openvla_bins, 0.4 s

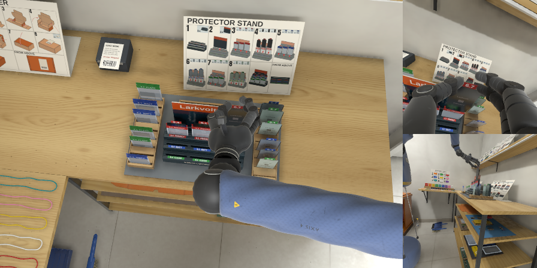R 96 -76 1054, 18 -68 71, 95 -5 -29, 25, tips 0 -24 176, 15 20 177, -15 26 178. Base. Camera 2200, 0 -36 -93

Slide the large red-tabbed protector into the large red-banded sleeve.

128 122 133 128 128 128 17 128 128 128 128 128 128 128 128 128 128 128 128
